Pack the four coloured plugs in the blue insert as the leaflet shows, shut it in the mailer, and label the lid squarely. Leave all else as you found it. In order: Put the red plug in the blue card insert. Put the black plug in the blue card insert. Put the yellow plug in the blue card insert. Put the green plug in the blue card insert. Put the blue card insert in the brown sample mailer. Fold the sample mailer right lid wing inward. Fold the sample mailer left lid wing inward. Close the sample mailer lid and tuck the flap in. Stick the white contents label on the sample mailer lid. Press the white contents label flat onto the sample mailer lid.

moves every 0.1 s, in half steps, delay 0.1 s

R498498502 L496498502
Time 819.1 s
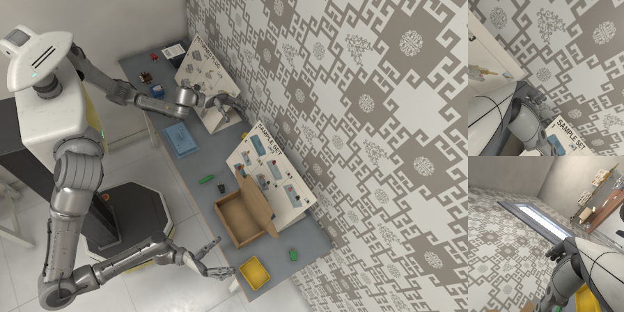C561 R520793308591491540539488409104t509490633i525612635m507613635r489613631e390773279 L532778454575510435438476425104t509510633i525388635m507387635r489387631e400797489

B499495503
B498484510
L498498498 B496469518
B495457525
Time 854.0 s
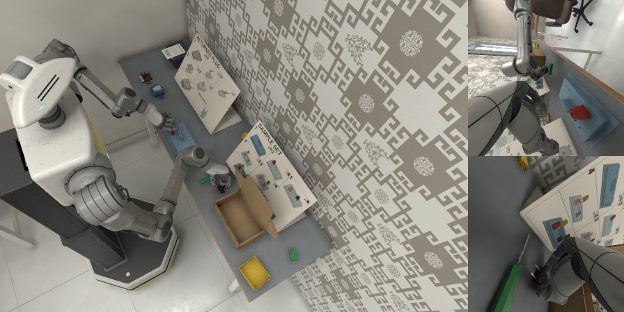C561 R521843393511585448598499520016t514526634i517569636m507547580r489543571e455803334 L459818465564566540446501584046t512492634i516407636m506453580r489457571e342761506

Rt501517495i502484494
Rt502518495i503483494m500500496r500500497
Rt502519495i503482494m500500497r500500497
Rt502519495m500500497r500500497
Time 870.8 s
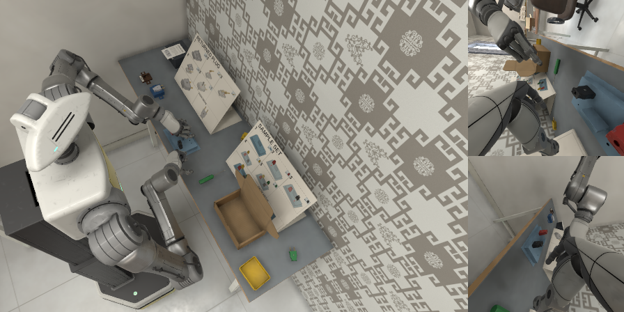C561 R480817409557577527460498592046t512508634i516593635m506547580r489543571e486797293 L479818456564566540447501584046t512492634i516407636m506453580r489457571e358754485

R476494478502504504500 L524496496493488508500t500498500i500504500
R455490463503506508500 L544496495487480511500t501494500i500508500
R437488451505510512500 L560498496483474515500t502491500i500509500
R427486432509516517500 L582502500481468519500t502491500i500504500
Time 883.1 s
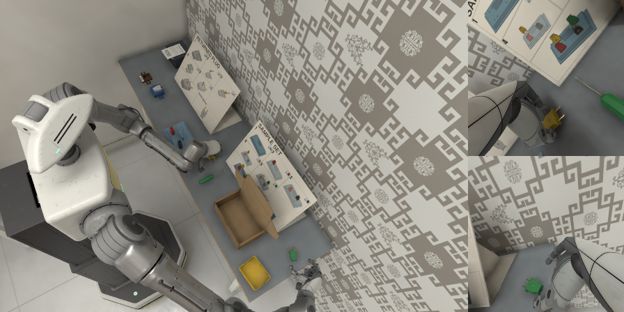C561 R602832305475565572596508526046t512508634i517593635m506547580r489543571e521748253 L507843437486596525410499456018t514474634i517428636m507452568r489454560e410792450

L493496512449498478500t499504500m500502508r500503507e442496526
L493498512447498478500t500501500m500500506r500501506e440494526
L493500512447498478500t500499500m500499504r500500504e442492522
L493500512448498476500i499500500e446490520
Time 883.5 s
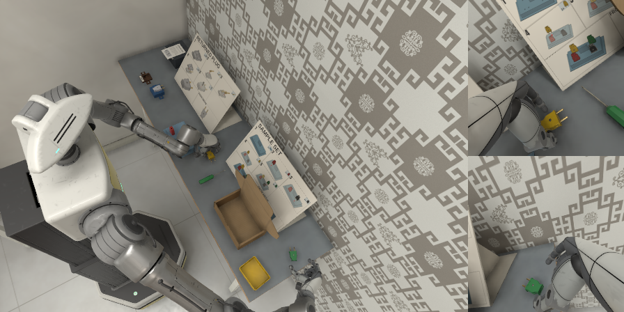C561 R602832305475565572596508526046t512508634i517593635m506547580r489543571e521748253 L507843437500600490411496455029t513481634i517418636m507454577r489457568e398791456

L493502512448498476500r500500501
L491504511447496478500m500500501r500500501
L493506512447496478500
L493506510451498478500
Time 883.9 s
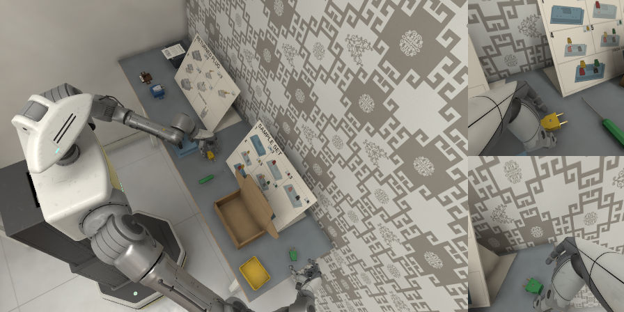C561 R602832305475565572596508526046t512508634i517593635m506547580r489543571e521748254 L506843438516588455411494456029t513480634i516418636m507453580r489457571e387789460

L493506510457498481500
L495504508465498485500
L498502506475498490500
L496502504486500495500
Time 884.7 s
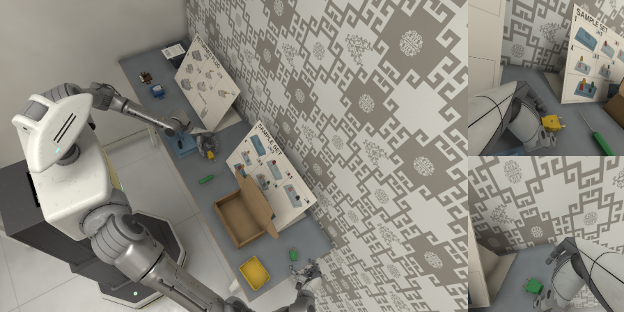C561 R602832305475565572596508526046t512508634i517593635m506547580r489543571e521748254 L506843439529562427410491457029t513480634i516418636m507453580r489457571e385781470

L498500498500496500500t501495500i500506500
L498500498500496498500t501495500i500507500
L498500496500496498500t501496500i500507500
L498500496500496500500t500496500i500507500
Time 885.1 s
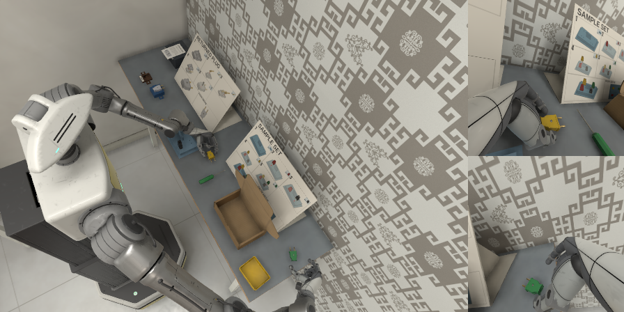C561 R602832305475565572596508526046t512508634i517593635m506547580r489543571e521748254 L506844438531561427411492455022t514476634i516423636m507453580r489457571e384783467

Lt500496500i500507500
L498498500500498500500t501496500i501507500
Lt500499500i500504499
Lt500492498i501509497m500500499r500500499
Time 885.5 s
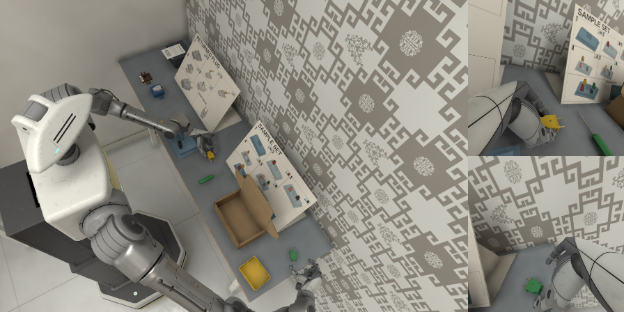C561 R602832305475565572596508526046t512508634i517593635m506547580r489543571e521748254 L506844438532561428412492454015t515473634i516430636m507453580r489457571e383785465

Lt501485496i502514495m500500496r500500497
Lt502481495i503517495
Lt502482495i503516495m500500497r500500497
Lt502482495i503517494m500500497r500500497
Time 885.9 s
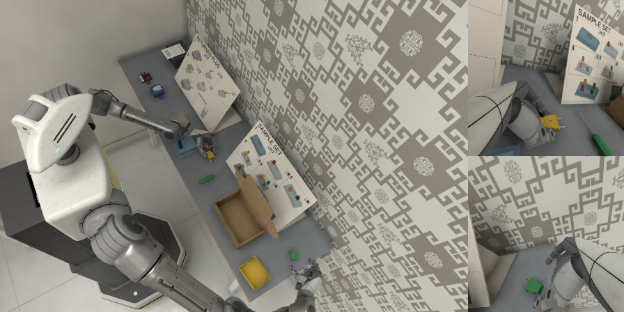C561 R602832305475565572596508526046t512508634i517593635m506547580r489543571e521748254 L506844438532561428412492453014t515472634i517432635m507453577r489457569e383785465

Lt501482495m500500497r500500497
Lt501482495i502518494m500500497r500500497
Lt501483495m500500497r500499497
L498498500t501483495m500500497r500499497
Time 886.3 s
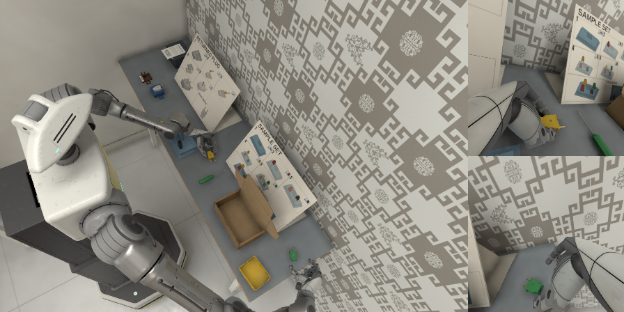C561 R602832305475565572596508526046t512508634i517593635m506547580r489543571e521748254 L506844438532562428412492453013t515472634i517432635m507453574r489457565e383785465

L498492500t502482496m500500497r500499497
L496484500t502482496m500500497
L492476503506504496500t502482495m500499497r500499498
L487470509512510495500t502482495
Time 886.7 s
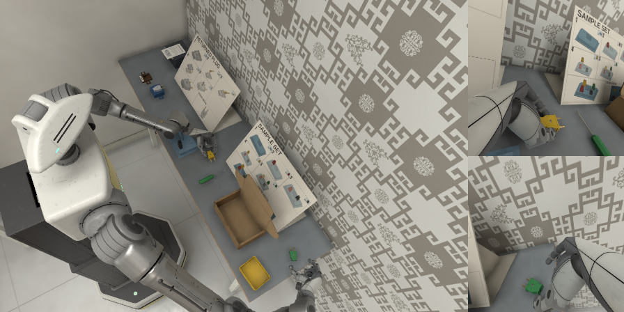C561 R602832305475565572596508526046t512508634i517593635m506547580r489543571e521748254 L506842438532562428412492453013t515472634i516432635m507452570r489455562e382785465

L477466516523518494500t502482495r500498499
L470466522533524490500t502483495
L462470527541530487500t502483495
L456474531547536485500t502482495
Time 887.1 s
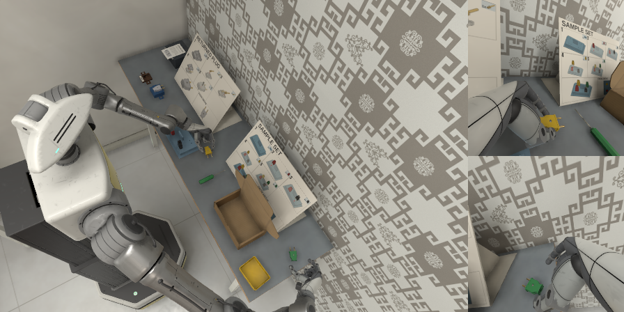C561 R602832305475565572596508526046t512508634i517593635m506547580r489543571e521748254 L502836441528571436407503463014t515472634i516432635m507451568r489453560e379779471

L454476533549538484500t502482495
L452478533549538484500t502482495
L452480531549538486500t502482495
L452480531551538486500t502482495
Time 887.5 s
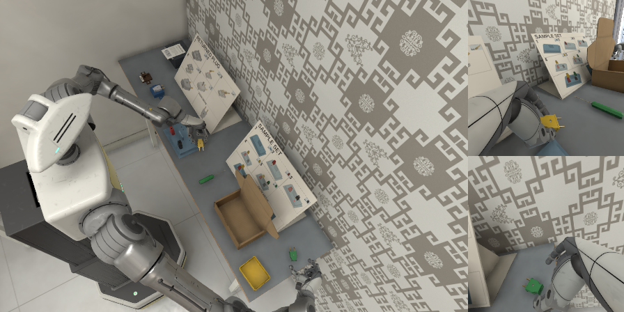C561 R602832305475565572596508526046t512508634i517593635m506547580r489543571e521748254 L493832449523588458403522493014t515472634i516432635m507451568r489453560e374767481

L450480530549538486500t502482495
L450482530549538486500t502482495
L450482530549538484500t502482495
L450484530549538484500t502482495
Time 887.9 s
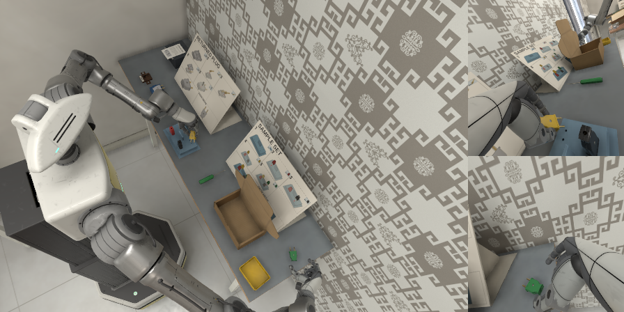C561 R602832305475565572596508526046t512508634i517593635m506547580r489543571e521748254 L483828457525596487408528529014t515472634i516432635m507451568r489453560e368755488

L450484530549536486500t502482495
L450484530551536486500t502482495
L448488530549536486500t502482495
L452490531547536485500t502482495
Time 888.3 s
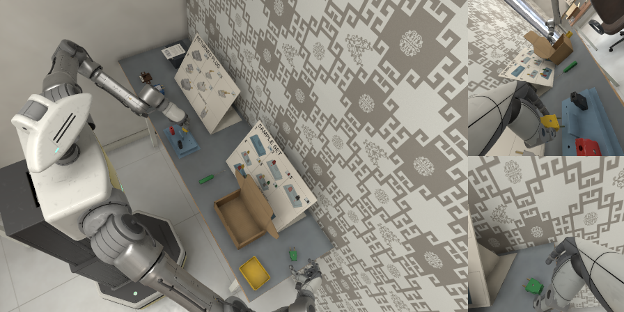C561 R602832305475565572596508526046t512508634i517593635m506547580r489543571e521748254 L473825464536592515424520561014t515472634i516432635m507451568r489453560e360745490

L458500527541530487500t502482495
L466510522533524490500t502482495
L477520514521516493500t502482495
L487524507510508497500t502482495
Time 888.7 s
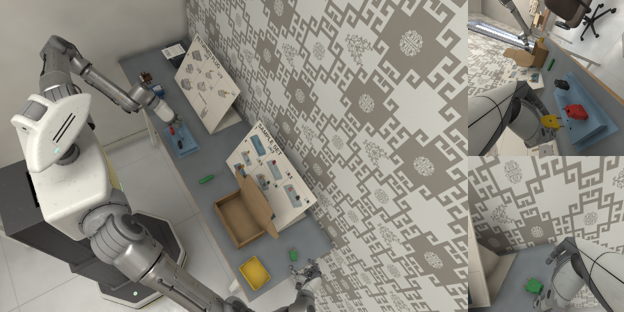C561 R602832305475565572596508526046t512508634i517593635m506547580r489543571e521748254 L465825470549581532441504581014t515472634i516432635m507451568r489453560e353741489

L494522504504502498500t502482495
L498516500502500500500t502482495
L498508500t502482495
L498502500t502482495
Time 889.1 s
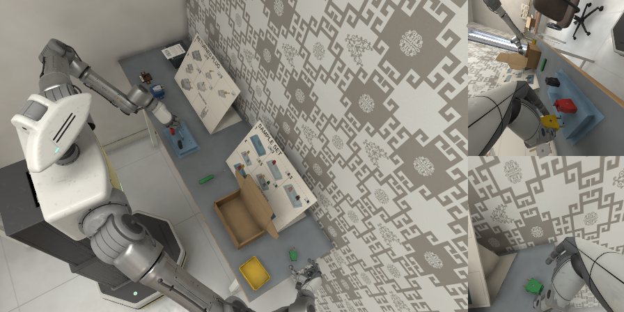C561 R602832305475565572596508526046t512508634i517593635m506547580r489543571e521748254 L464829472552579534444501583014t515472634i516432635m507451568r489453560e352744488

Lt502482495
Lt502482495
Lt502482495
L502500498498498498500t502482495
L506502496t502482495
L506504494498496498500t502482495
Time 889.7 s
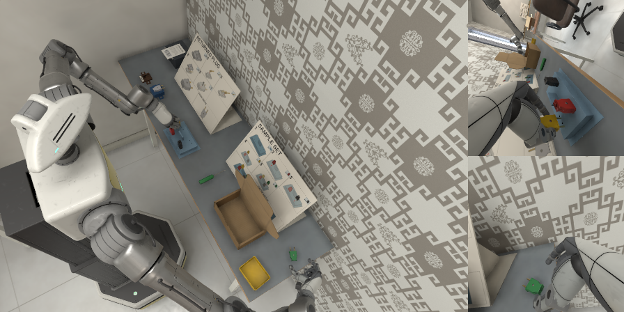C561 R602832305475565572596508526046t512508634i517593635m506547580r489543571e521748254 L464829472551579534443501582014t515472634i516432635m507451568r489453560e352745487

L508502495498496496500t501482495
L508502495498496496500t501482495
L508502497t501482495
L506506498500498500500t501482495
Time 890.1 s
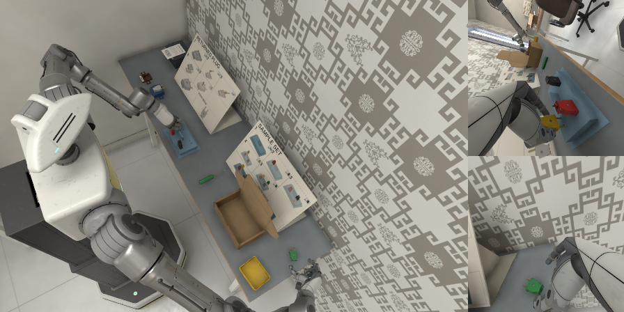C561 R602832305475565572596508526046t512508634i517593635m506547580r489543571e521748254 L466830471552578535441503581014t515472634i516432635m507451568r489453560e352749485

L506506502t501482495
L506504502t501482495
L506502500t501482495
L506504498t501482496
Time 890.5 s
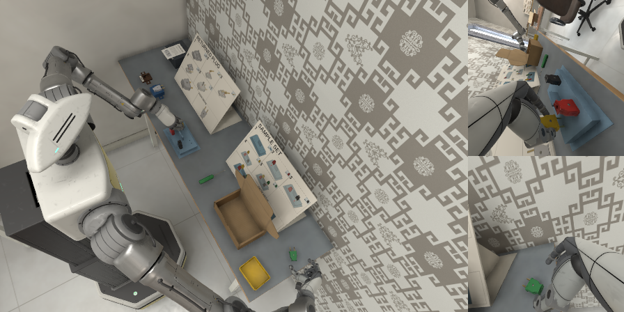C561 R602832305475565572596508526046t512508634i517593635m506547580r489543571e521748254 L468832471552578535441503580014t515472634i516432635m507451568r489453560e353750485

L506504498t501482495
L504504500t501482495
L502504500t501482495
L500506500t501482495
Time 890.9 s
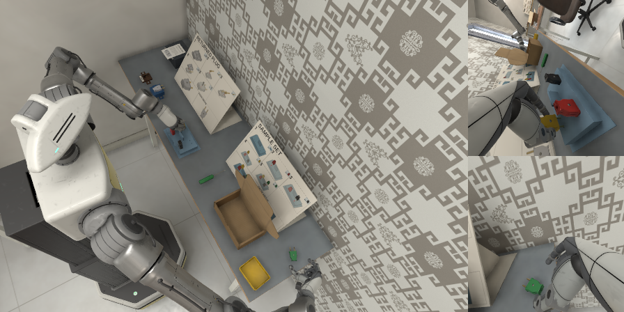C561 R602832305475565572596508526046t512508634i517593635m506547580r489543571e521748254 L470833471552578535441503580014t515472634i516432635m507451568r489453560e355751485

L498508500t501482495
L498510500t501482495
L498512500t501482495
L498512500t501482495
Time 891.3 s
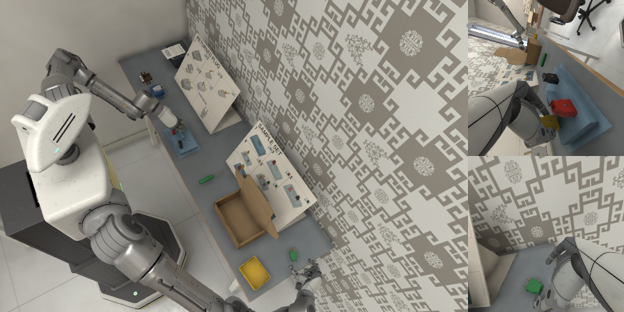C561 R602832305475565572596508526046t512508634i517593635m506547580r489543571e521748254 L470834471552578535441503580014t515472634i516432635m507451568r489453560e355753485

L498510500t501482495
L498508500t501482495
L496506500t501482495
Lt501482495
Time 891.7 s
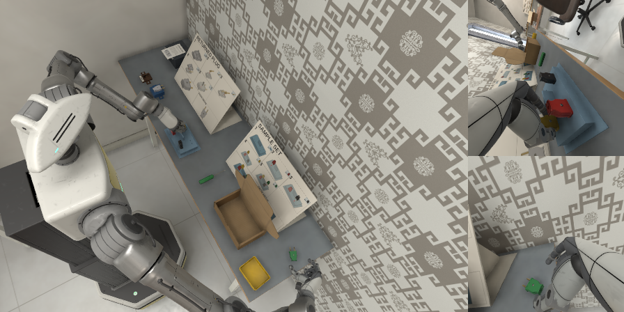C561 R602832305475565572596508526046t512508634i517593635m506547580r489543571e521748254 L470836471552578535441503580014t515472634i516432635m507451568r489453560e356754484

L498500500t501482495
Lt501482496i503517495
L498500500t501482495
Lt501482495
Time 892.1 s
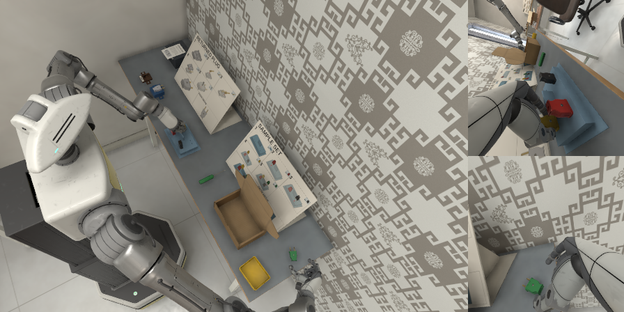C561 R602832305475565572596508526046t512508634i517593635m506547580r489543571e521748254 L470836471552578535441503580014t515472634i516432635m507451568r489453560e356754484

Lt501482495
Lt501482495
R496500502500502500500t501503500i500497500 Lt500490498i501510498
R496504506500504500500t501505500i500495500 Lt500499500i500501500
R493510512500508500500i500495500 Lt500501500i500499500
